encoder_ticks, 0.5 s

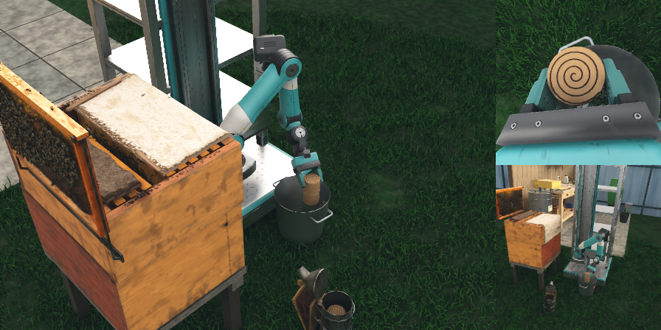R joints -74 40 144 50 3 -82, 491 87 278, 71 -30 -64, -39 -92 0, 61. Torso joints 38. Camera 1630 -1229 1790, -58 51 -63, 68 73 -3
1201,2501,3687,2614,2083,1113,61,38

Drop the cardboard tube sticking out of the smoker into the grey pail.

1202,2500,3687,2614,2083,1112,81,38
